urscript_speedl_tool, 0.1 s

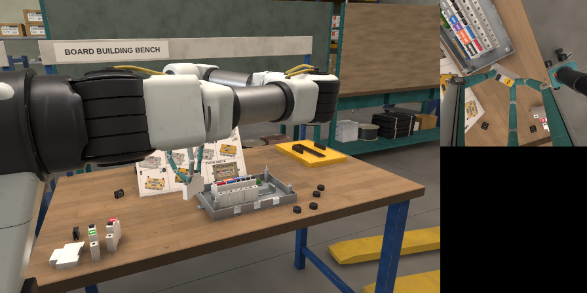R -109 353 805, 0 100 0, -57 0 -82, 28, tips 0 -51 201, 5 1 200, -5 1 199. Base. Camera 497, -1 30 95, 100 3 0

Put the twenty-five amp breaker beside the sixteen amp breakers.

speedl(in_tool([0.000, -0.198, -0.071, -0.01, -0.01, 1.46]), a=5)
rq_move(207)
set_thumb([0.000, 0.000, 0.000])
set_index([0.000, 0.000, 0.000])
set_middle([0.000, 0.000, 0.000])
set_base([0.000, 0.000, 0.00])
